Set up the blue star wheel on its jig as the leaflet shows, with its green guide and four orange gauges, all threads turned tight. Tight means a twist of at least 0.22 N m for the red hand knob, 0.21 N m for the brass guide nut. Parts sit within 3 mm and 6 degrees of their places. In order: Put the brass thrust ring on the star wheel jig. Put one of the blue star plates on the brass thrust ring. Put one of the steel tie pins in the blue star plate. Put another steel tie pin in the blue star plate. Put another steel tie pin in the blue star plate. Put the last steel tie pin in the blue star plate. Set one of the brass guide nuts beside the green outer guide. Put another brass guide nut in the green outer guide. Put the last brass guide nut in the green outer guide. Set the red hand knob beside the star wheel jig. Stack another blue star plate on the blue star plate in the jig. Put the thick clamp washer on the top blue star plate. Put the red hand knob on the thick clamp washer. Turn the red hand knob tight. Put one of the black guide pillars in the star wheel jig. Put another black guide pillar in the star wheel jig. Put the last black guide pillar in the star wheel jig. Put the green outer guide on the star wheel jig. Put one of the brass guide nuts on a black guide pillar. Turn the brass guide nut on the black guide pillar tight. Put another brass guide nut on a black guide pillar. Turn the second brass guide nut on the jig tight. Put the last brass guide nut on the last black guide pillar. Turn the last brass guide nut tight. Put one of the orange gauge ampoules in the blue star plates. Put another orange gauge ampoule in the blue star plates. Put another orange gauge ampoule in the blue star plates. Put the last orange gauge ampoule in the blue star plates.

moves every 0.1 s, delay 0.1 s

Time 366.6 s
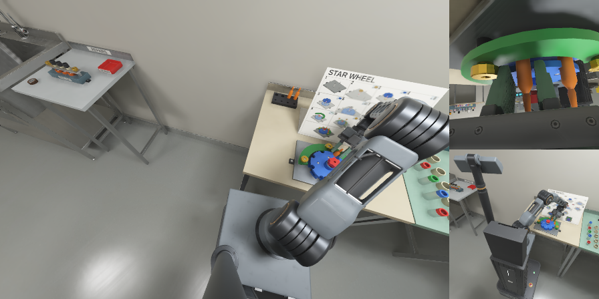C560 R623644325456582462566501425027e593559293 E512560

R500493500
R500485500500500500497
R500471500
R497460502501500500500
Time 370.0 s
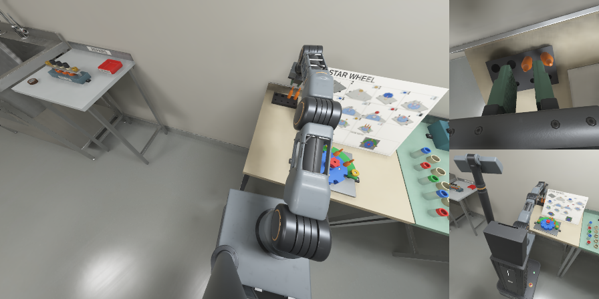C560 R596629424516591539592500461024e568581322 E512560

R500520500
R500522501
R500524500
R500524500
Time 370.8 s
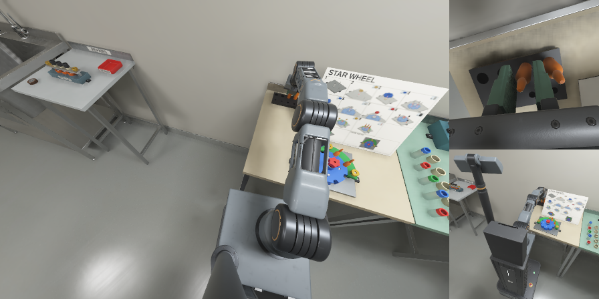C560 R596646424516591538592500461024e569585323 E512560

hold
R500500500500500500493
hold
hold
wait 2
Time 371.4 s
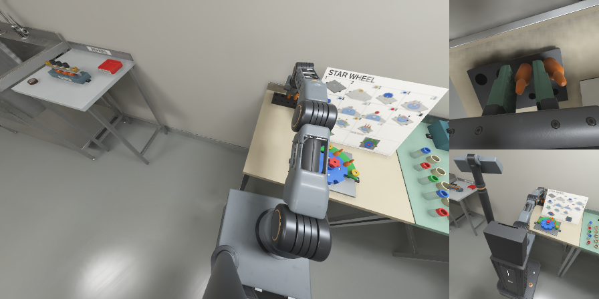C560 R596646424516591538592500461021e569585324 E512560

R500500500500500500493
hold
hold
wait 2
R500493500
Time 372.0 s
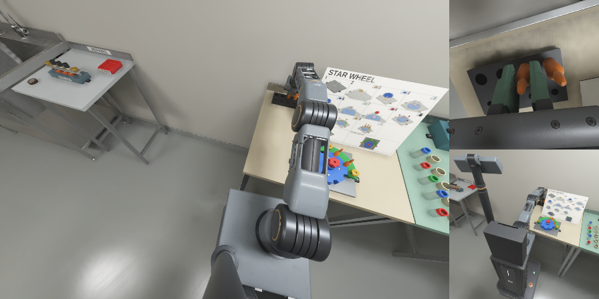C560 R596646424516591538592500461017e569585324 E512560

R500485500
R499474499500501500500
R498468495500503501500
R493462483499508503500
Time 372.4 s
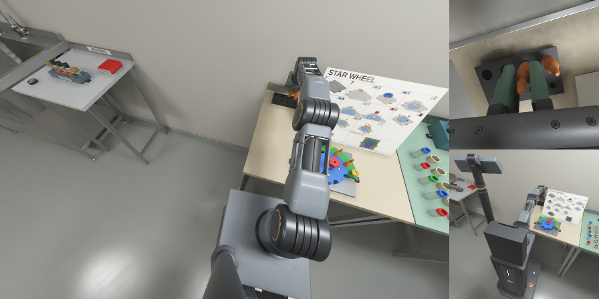C560 R595637423517591538591501459017e568581322 E512560

R488462470497515506500
R484468458495522508500
R483477450494527508500
R485485444494531508500
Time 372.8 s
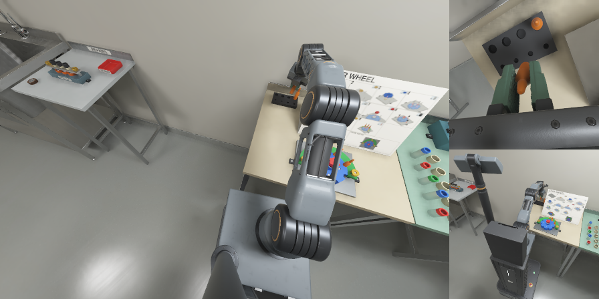C560 R590623407517594528575506435017e564561311 E512560

R487490441494533508500
R491495441493535507500
R494498440493538506500
R499501442493539504500
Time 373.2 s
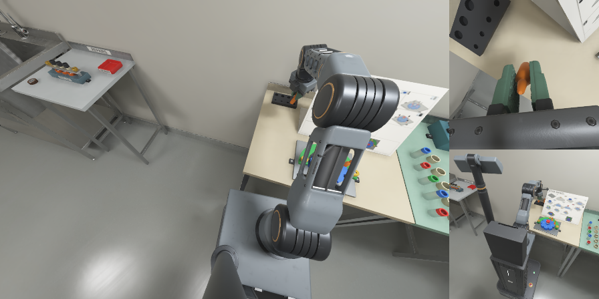C560 R585620382518598511533505406017e560547297 E512560

R504503443493539502500
R509505444493539500500
R513507445493540498500
R519509449493539496500
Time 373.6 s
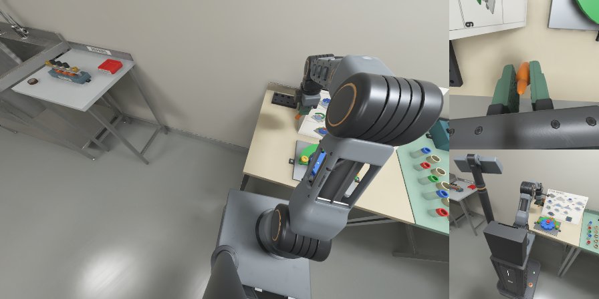C560 R588622359518598492477496403017e560541287 E512560

R524511450493539494500
R529513453493539492500
R533514456494538491500
R533515462494533490500
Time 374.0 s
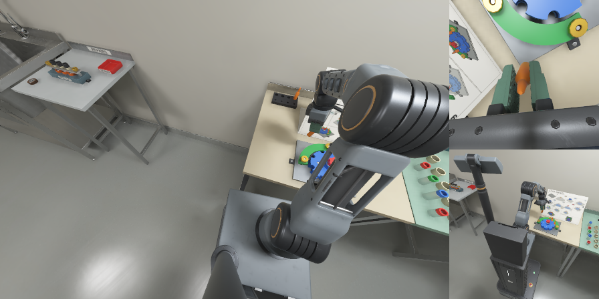C560 R598626341519595475433493426017e562539284 E512560

R531515469495527491500
R523513480497519493500
R514510489498511496500
R506505495
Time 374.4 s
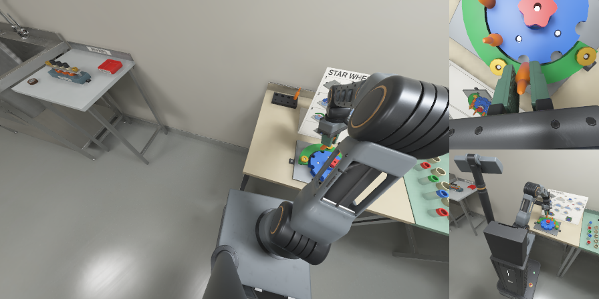C560 R610632330518591463411499455017e568541285 E512560

hold
R500500500500500499500
hold
R499500500500500500500
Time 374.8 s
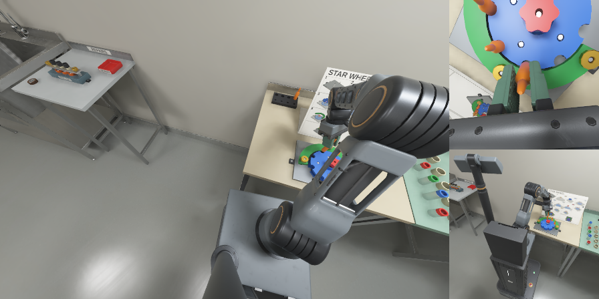C560 R610633329519591462410500455017e568541285 E512560

R500501500
R500505500500500501500
R500509500499500501500
R500512500
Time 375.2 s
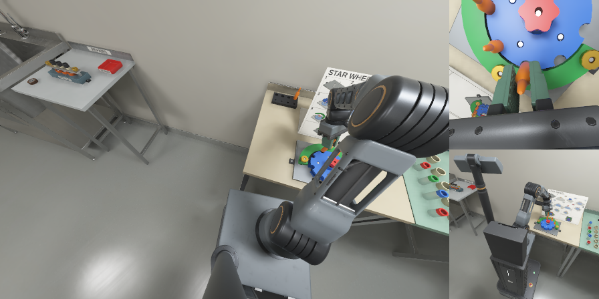C560 R610634329518591462410499456017e569542286 E512560

R500514500
R500515500
R500515500
R500514500
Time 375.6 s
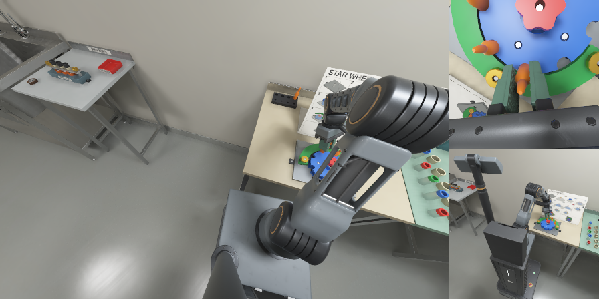C560 R610640329518590461410499456017e570544288 E512560

R500511500
R500506500
R500502500
hold
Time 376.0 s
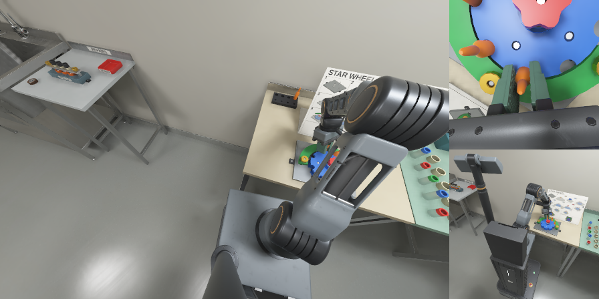C560 R610644329518590461410499456017e571545290 E512560

hold
R500500500500500500510
hold
hold
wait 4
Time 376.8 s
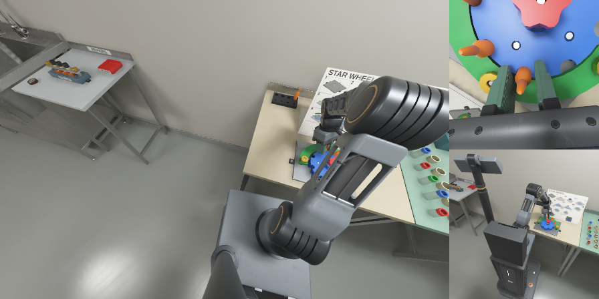C560 R610644329518590461410499455027e571545291 E512560

hold
hold
hold
R500493500
R500484500500500500507
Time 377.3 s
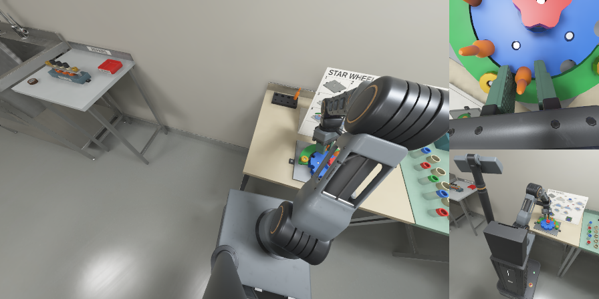C560 R610644329518590461410499455027e571545291 E512560

R500470500
R498461503501498501500
R485467518502490503500
R472481534504480505500
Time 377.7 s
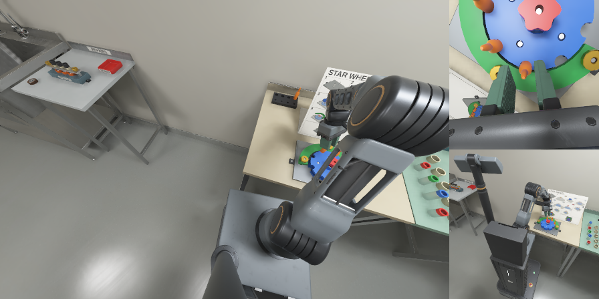C560 R609631331518591463412498453029e567541285 E512560

R466491546505473505500
R467495549506470505500
R472498551505469504500
R476499554505467503500
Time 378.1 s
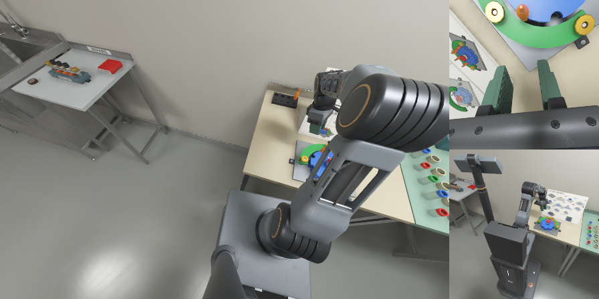C560 R597627347523594476433497426034e563541287 E512560

R482499558505466501500
R488499559505465500500
R495500560504465498500
R501500561504464496500
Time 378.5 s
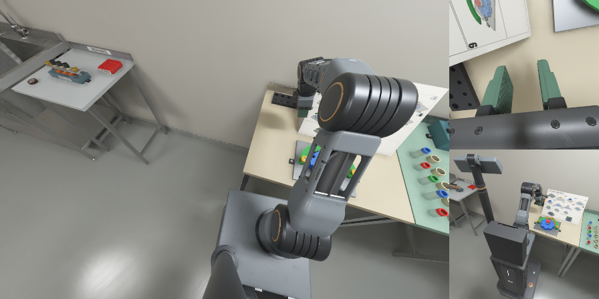C560 R589626370528596494475501403034e560546296 E512560

R508501560504466494500
R513502559503467493500
R519503557503468491500
R524503556503469490500
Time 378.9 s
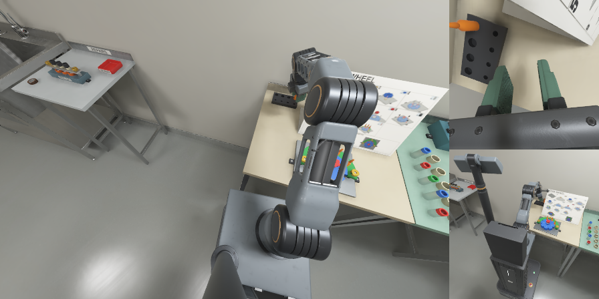C560 R592626398533593516530505405034e562560311 E512560

R526504550502473490500
R525505541501479491500
R519506528501485493500
R513506518501491495500
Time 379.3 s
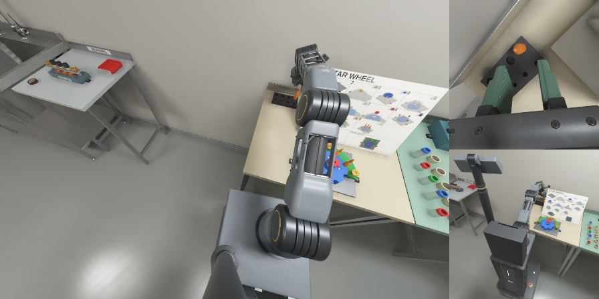C560 R601627416536589529560502420034e565574319 E512560

R507504508501496498500
hold
hold
hold
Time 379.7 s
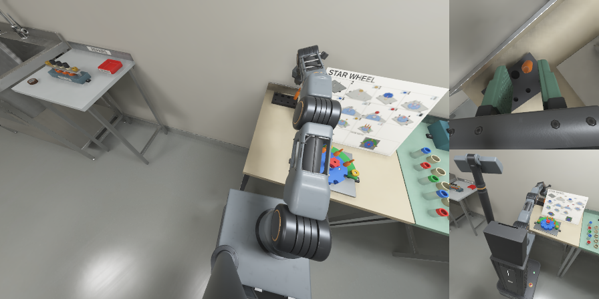C560 R604629421537587533567500426034e567580322 E512560

R500506501
R500513501
R500520500
R501523500
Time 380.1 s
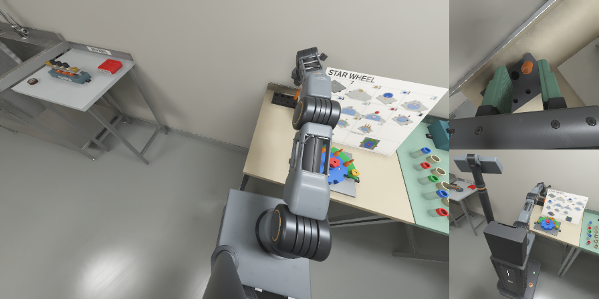C560 R604632421537587533567500426034e567581322 E512560

R501525500
R500525500
R500521500
R500517500
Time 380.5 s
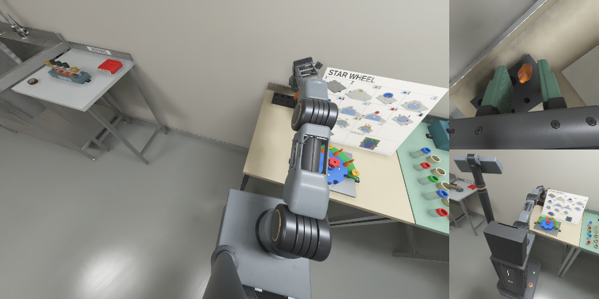C560 R604643421537587533567500425034e568584323 E512560

R500508500
hold
hold
R500500500500500500493
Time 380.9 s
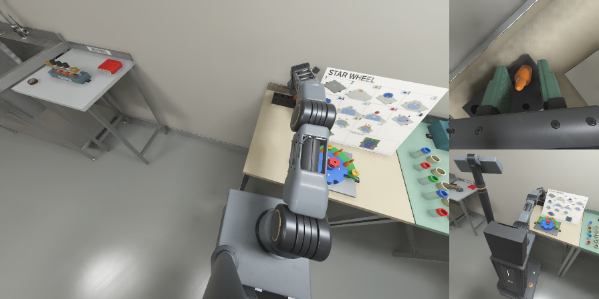C560 R604646421537587533567500426034e568585324 E512560

hold
hold
hold
R500500500500500500493
R500500500500500500493
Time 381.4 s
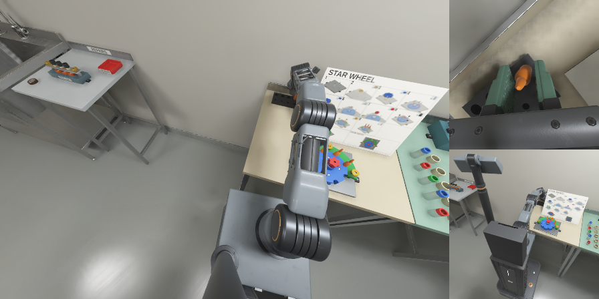C560 R604646421537587533567500426024e568585324 E512560

R500500500500500500493
R500500500500500500493
hold
hold
R500500500500500500493
R500500500500500500504
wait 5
R500493500
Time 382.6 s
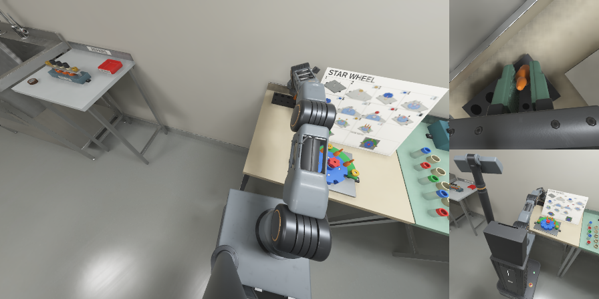C560 R604646421537587533567500426017e568585324 E512560

R499486499
R495480494500503501500
R489480486499507502500
R479483473499513504500
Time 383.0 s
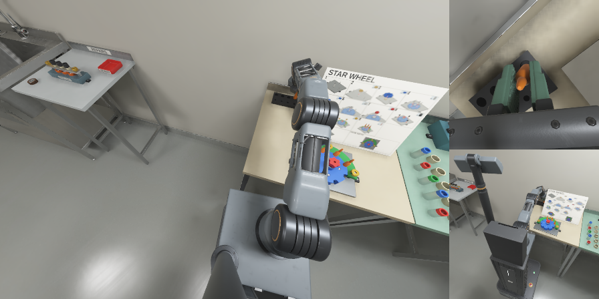C560 R602639418537588531563500422017e566579322 E512560

R471488460498518506500
R469492452498522507500
R471494448497525506500
R474495445497527505500
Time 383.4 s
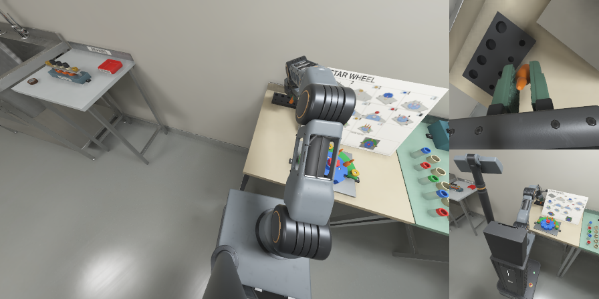C560 R590635400537591518537503407017e560561312 E512560

R478494442497528505500
R485495440497529504500
R491496441496528502500
R496496439496529500500
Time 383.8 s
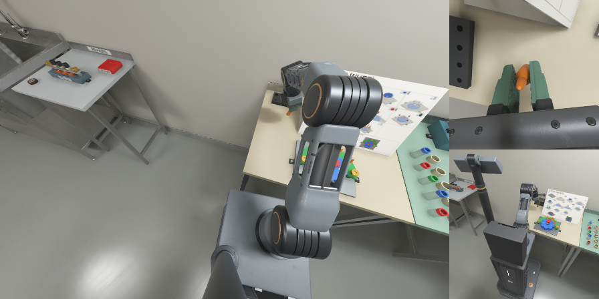C560 R584633378536593502502501400017e557551303 E512560

R501496439496529499500
R508497439497529498500
R513498441497528497500
R518498442496527496500
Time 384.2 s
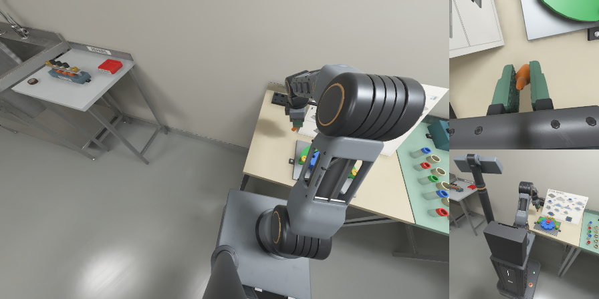C560 R586631349535592481457497410017e557541288 E512560

R522499444496526495500
R524501450497522494500
R524502457497519494500
R518503470497513496500
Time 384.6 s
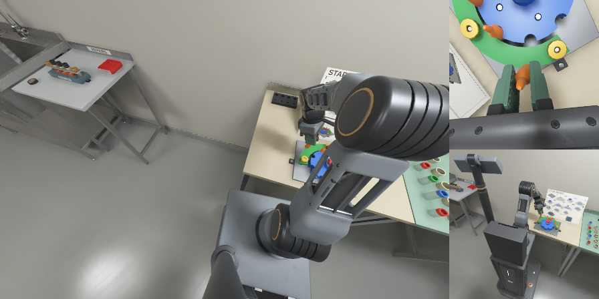C560 R595632328533588466430499428017e559537280 E512560

R511504483498508497500
R506503492
hold
R500500500
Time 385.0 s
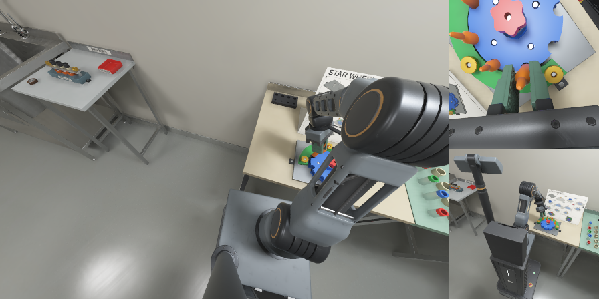C560 R598633323533586462425499434017e560537279 E512560

hold
hold
R500504500
R500509500
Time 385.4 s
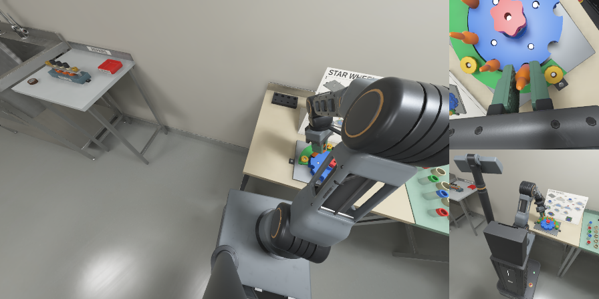C560 R598633323533586462425499434017e560537279 E512560

R500513500
R500515500500500501500
R500516500
R500515500
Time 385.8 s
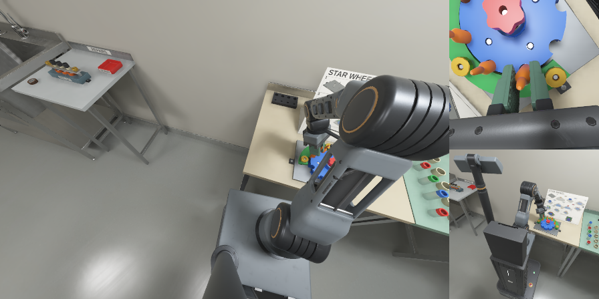C560 R598638323532587462425499434017e561539282 E512560

R500514500
R500511500
hold
R500502500
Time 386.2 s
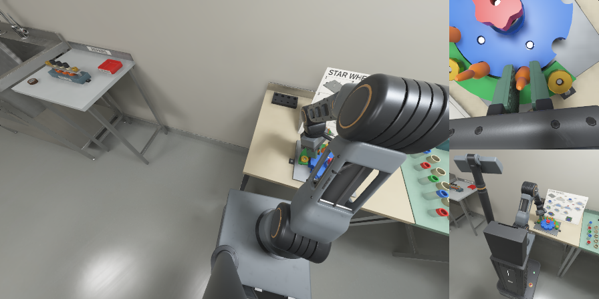C560 R598644323532587462425499434017e563540286 E512560

R500500500
hold
R500500500500500500510
hold
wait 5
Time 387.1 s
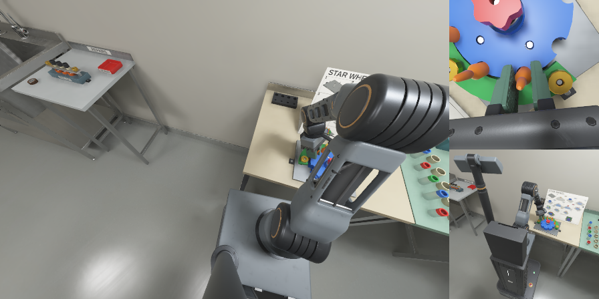C560 R598644323532587462425499434024e563540286 E512560

hold
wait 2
R500494500
R500486500
R500478500
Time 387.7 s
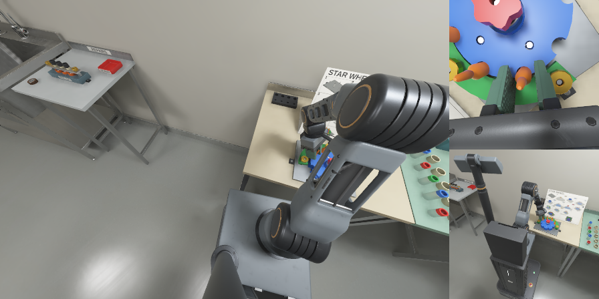C560 R598643323532587462425499434027e563540285 E512560

R501473500500500500540
R503472498500500500540
R507472495501501501540
R519475489504501504540
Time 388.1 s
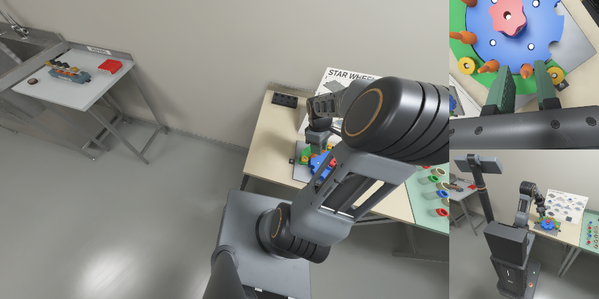C560 R599633323532587462425499433027e560537279 E512560

R532477482508500507540
R540480476510500508540
R542481474510500508537
R544483474510500508500
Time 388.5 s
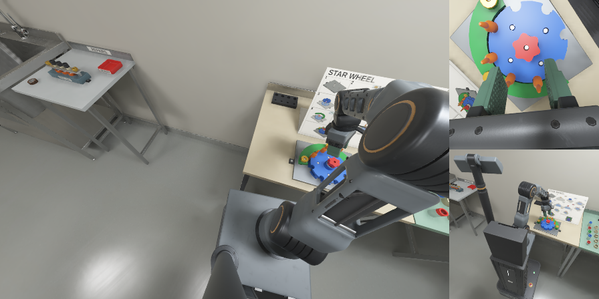C560 R613622315523594473425499434057e561533266 E512560

R544484475510500509500
R544485474510500509500
R544486474510500509500
R541489475510499508500
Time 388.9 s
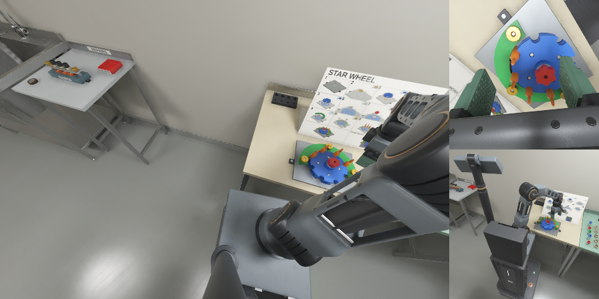C560 R631615304509599488425499434081e566534262 E512560

R536493479509499507500
R525498485506500505500
R515502491503500503500
R507502496
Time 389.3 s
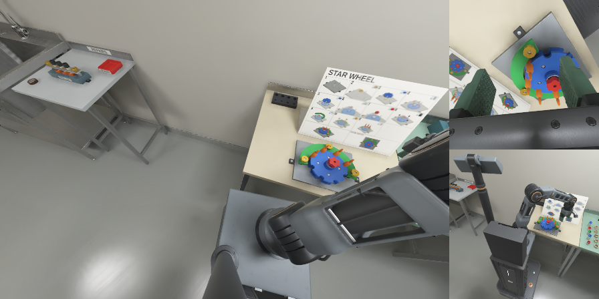C560 R644613296500600499425499434081e573535262 E512560

hold
hold
hold
hold
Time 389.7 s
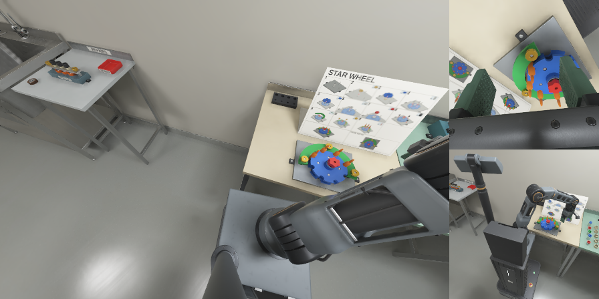C560 R646613296499600500425499433081e574536262 E512560

hold
hold
hold
hold
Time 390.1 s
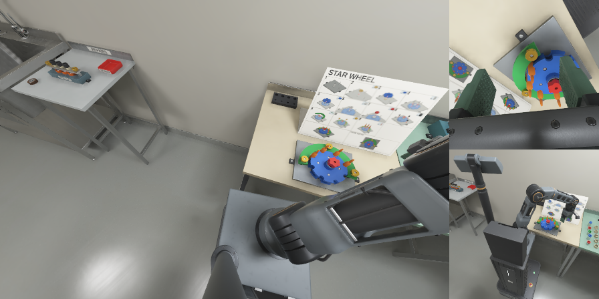C560 R646613296499600500425499433081e573536262 E512560

hold
hold
hold
hold
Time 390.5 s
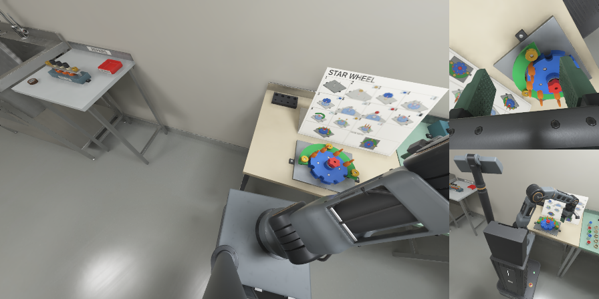C560 R645613296499600499425499433081e573536262 E512560

done
